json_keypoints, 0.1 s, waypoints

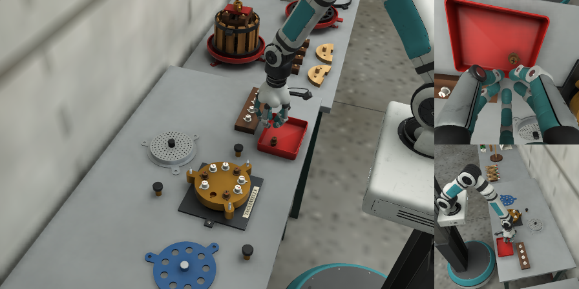R 477 -184 93, 0 0 -100, 69 72 0, 23, tips 0 -20 147, 19 -6 147, 12 16 147, -11 16 146, -18 -6 146. Base. Camera 230 870 1010, 27 -67 -69, -92 -39 2
{"arm": {"points": [476.4, -183.5, 213.2, 461.7, -199.6, 93.2, 491.7, -168.3, 93.1], "thumb": [0.0, -19.6, 146.5], "index": [19.0, -6.3, 146.6], "middle": [12.0, 16.3, 146.7], "ring": [-11.3, 15.6, 146.4], "little": [-18.4, -5.6, 146.0]}, "base": [0.0, 0.0, 0.000]}

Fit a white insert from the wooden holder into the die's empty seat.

{"arm": {"points": [546.9, -217.6, 220.8, 530.7, -232.1, 100.8, 563.1, -204.1, 100.7], "thumb": [0.0, -19.1, 146.3], "index": [18.0, -6.0, 146.0], "middle": [12.3, 16.2, 145.9], "ring": [-11.8, 16.4, 146.1], "little": [-19.4, -6.6, 147.0]}, "base": [0.1, -0.4, 0.000]}
